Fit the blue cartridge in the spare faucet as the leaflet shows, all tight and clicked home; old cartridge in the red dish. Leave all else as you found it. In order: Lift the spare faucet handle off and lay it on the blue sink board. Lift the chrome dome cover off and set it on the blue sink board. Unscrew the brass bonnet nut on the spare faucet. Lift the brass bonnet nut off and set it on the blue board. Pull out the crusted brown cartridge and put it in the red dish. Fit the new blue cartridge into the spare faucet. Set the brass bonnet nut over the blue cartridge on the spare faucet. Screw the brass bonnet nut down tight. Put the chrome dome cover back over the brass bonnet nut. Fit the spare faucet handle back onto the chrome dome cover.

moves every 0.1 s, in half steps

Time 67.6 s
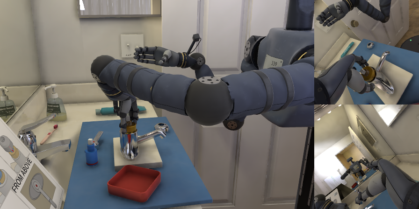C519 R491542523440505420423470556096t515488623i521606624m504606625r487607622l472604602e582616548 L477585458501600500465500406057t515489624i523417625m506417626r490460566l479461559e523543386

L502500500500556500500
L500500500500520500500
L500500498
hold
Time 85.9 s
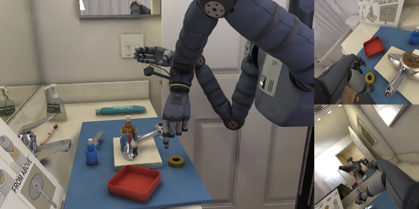C519 R491542523440505420423470556096t515488623i521606624m504606625r487607622l472604602e583616548 L506589446493599514521488597040t515490624i515415625m506456574r490460566l479461560e532494402

L460460515518532514500t500494500i500506500m500500499l500500499e506510434
L462460515519530512500t500499500i500503500m500501500l501500500e515498447
L461460517521530513500t500498500i500505500m500500501e520494452
L461460517521530513500t500499500i500503500m500500501
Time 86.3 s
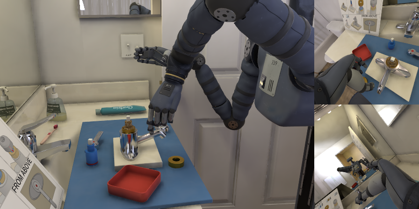C519 R491542523440505420423470556096t515488623i521606624m504606625r487607622l472604602e583616548 L497580450489595530545478587034t515487625i515419625m506457574r490460566l479461559e535494389

L462460515521530513500t501492499i501509499m500500498r500500499l500500499
L460462513520530515500t500499500i500503500m500500499r500500501l499500500
L464470512518526518500i500499500
L473482507517520524500t500503500m500500501r500500501l500500501
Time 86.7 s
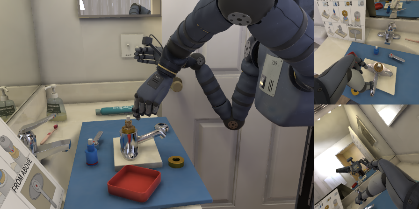C519 R491542523440505420423470556096t515488623i521606624m504606625r487607622l472604602e583616548 L489572454487588546565473571029t515484625i515424625m506457573r490460566l478461559e538496379

L480494499516514530500
L485504494516508534500e503536458
L489510493515506536500e496562453
L491512493515504536500e493584449
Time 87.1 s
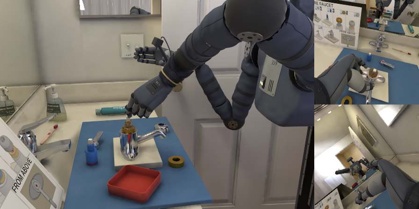C519 R491542523440505420423470556096t515488623i521606624m504606625r487607622l472604602e583616548 L485572453471577557576483563031t515485624i515422625m506457574r490460566l479461560e539504370

L491512491515504536500e494598453
L491512491513502536500e497598459
L493510493512502530500e502586468
L495508495509502521500e505570476
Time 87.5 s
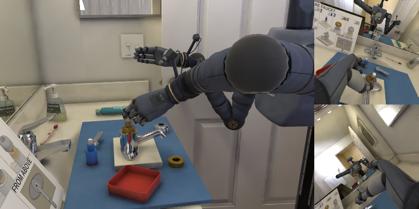C519 R491542523440506420423470556096t515488623i521606624m504606625r487607622l472604602e583616548 L482574452455562564580496560031t515485624i515422625m506457574r490460566l479461560e539524361

L496504498504500513500
hold
hold
hold
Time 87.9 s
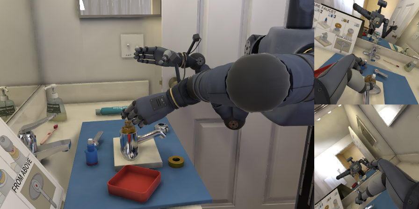C519 R491542523440505420423470556096t515488623i521606624m504606625r487607622l472604602e583615548 L482574452452558565580500560031t515485624i515422625m506457574r490460566l479461560e539528360

hold
L495510505t500495500i500504500e496522501
L490520515t500494500i500505500e489542509
L487528521e484552514
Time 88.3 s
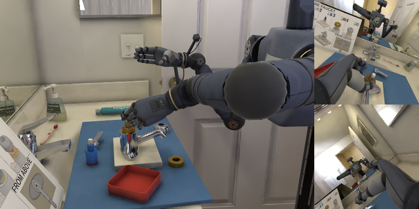C519 R491542523440505420423470556096t515488623i521606624m504606625r487607622l472604602e583616548 L481577453452558565580500560026t515482624i515424625m506457574r490460566l479461560e538533361

L487530525t500496500i500505500e486552514
Re498502500 L487528521t500496500i500505500e490548515
L490524515e495546509
L493518509t499500500i500501500e497534508
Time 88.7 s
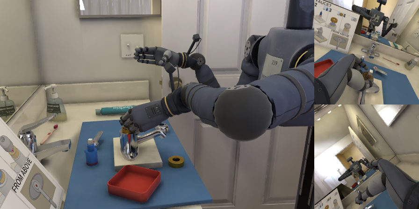C519 R491543523440505420423470556096t515488623i521606624m504606625r487607622l472604602e583616548 L478583457452559565580500560019t515477624i515430625m506457574r490460566l479461560e535544364

L495508505t500489498i501512498m500500499r500500498l500500499e499522504
L499502504t500498500i500501500m500500501r499500500l501500500
Lt501489498i501511498m500500499r500500499l500500499
Lt500504501i499495501m500500501r500500501l500500501
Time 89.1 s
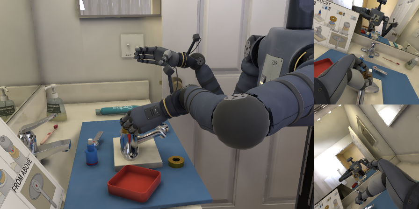C519 R491542523440505420423470556096t515488623i521606624m504606625r487607622l472604602e583616548 L477584458452558565580500560011t515472624i516435625m506457574r490460566l479461559e535547365

hold
Lt500501500i499500500
L500500500t501490498i501511498m500500498r500500498l500500498
Lt502482495i503519494m500500497r500500497l501500497
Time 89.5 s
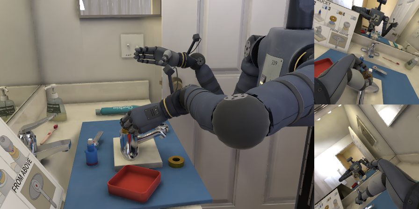C519 R491542523440505420423470556096t515488623i521606624m504606625r487607622l472604602e583616548 L478584458452558565580500560010t515471624i515435625m506457574r490460566l478461560e535547365

Lt500498501i500499500m500499500r499500500l501500500
Lt500498500i501504499m500500501r500500501l500500501
Lt500490497i501511497m500500498r500499499l500499499
Lt501483494i502519494r500500497l501500497
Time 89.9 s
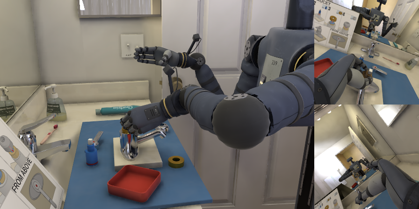C519 R491542523440505420423470556096t515488623i521606624m504606625r487607622l472604602e583616548 L477584458452558565580500560008t516469624i516436625m506457573r490460565l479461559e535547365

Lm500500497r500500497l501499497
Lt502483495i503518494m500500497r500500497l501500498
Lm500500497r500500497l500500498
Lm500500497l500500498
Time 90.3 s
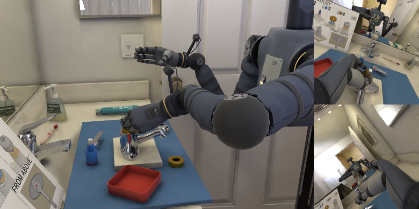C519 R491542523440505420423470556096t515488623i521606624m504606625r487607622l472604602e583616548 L477584458452558565580500560007t515468624i515437625m506456569r490460561l479460555e535547365

Lt502483494m500500497r500500497l500500498
L500498500
L500494500m500500497r500499497l500499498e505514495
L500490500e504516497
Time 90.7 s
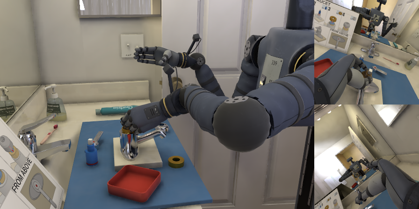C519 R491542523440505420423470556096t515488623i521606624m504606625r487607622l472604602e583616548 L477583458452558565580500560006t515468624i515437625m507456565r490459558l479460553e536548364

L500488500e502508496
L500482500m500499498r500499499l500499499
L500476500
L500468500
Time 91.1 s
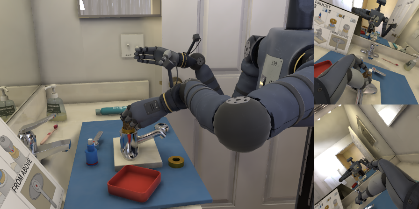C519 R491542523440505420423470556096t515488623i521606624m504606625r487607622l472604602e582616548 L477579458452558565580500560007t515468624i515437625m507455563r490458556l478459551e536548364

L500466500r499498499
L500464500
L500464500
L502472500
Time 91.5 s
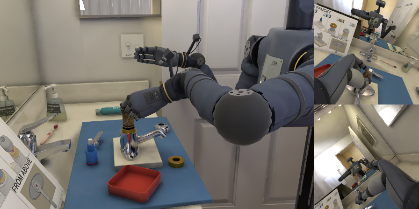C519 R491542523440505420423470556096t515488623i521606624m504606625r487607622l472604602e583616548 L477571458452558565580500560007t515468624i515437625m507455562r490457556l478458551e536544364

L500478500e501486496
Re502498500 L500488500e500488498
Le500496498
hold
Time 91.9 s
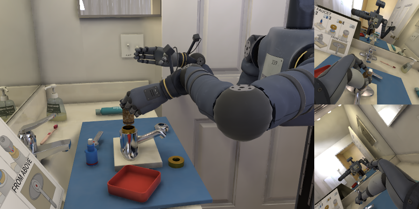C519 R491542523440505420423470556096t515488623i521606624m504606625r487607622l472604602e583616548 L477569458452558565580500560007t515468624i515437625m507455562r490457556l478458551e535542364

hold
L507506479
L516510456
L525516433e555504436
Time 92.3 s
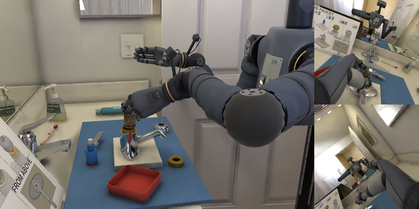C519 R491542523440505420423470556096t515488623i521606624m504606625r487607622l472604602e583615548 L480571452452558565580500560007t515468624i515437625m507455562r490457556l478458551e539543360

L529518417e572500427
L530520411500500502500e584502426
L532522411e592496431
L532522411498500500500e599496434
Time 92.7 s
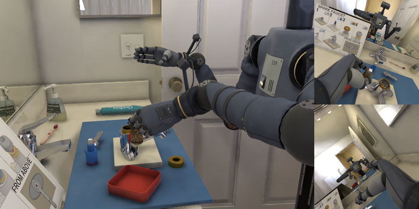C519 R491542523440505420423470556096t515488623i521606624m504606625r487607622l472604602e583616548 L486576433451558565580501560007t515468624i515437625m507455562r490457556l478458551e557543344

L530522411e604498443
L519528412500502500500e603496455
L505534418500504500500
L490536436502504498500
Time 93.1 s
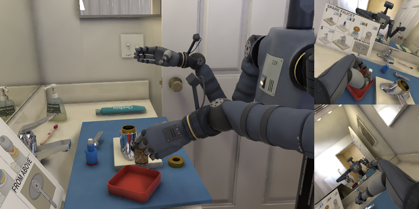C519 R491542523440505420423469556096t515488623i521606624m504606625r487607622l472604602e583616548 L490582415452558566581501558007t515468624i515437625m507455562r490457556l478458551e578542335

L481532457502504498500
L485518478
L493506493
hold
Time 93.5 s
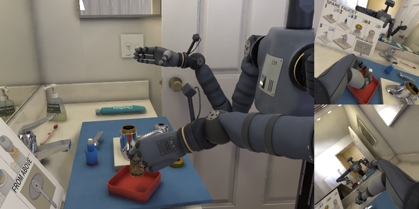C519 R491542523440505420423470556096t515488623i521606624m504606625r487607622l472604602e583616548 L487586411454558567582499557007t515468624i515437625m507455562r490457556l478458551e582543334

hold
hold
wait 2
L496518503
L491536507
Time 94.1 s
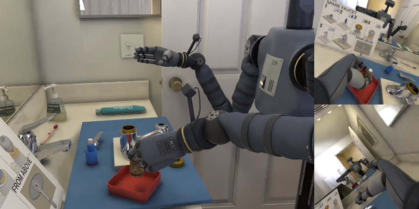C519 R491542523440505420423470556096t515488623i521606624m504606625r487607622l472604602e583616548 L487587411454558567582500557007t515468624i515437625m507455562r490457556l478458551e581543334

L491540507
L494534503
L498526502
L500518500
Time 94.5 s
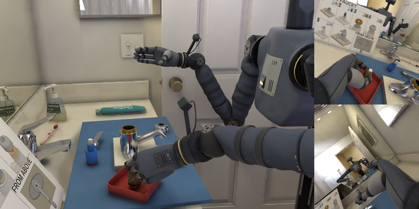C519 R491542523440505420423470556096t515488623i521606624m504606625r487607622l472604602e583616548 L485595412454558567582499557007t515468624i515437625m507455562r490457556l478458551e578546335

L500508500
hold
hold
Lt502487496i502514496
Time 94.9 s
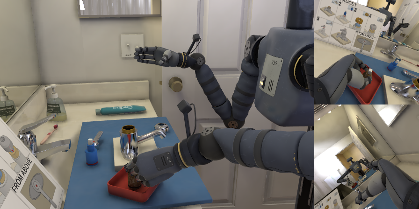C519 R491542523440505420423470556096t515488623i521606624m504606625r487607622l472604602e583616548 L485596412454558567582499557007t515468624i515437625m507455562r490457556l478458551e577547335

Lt501496499i501505499
L500498498t500501500i500499500
Lt500502500i500498500
Lt500503500i500497500
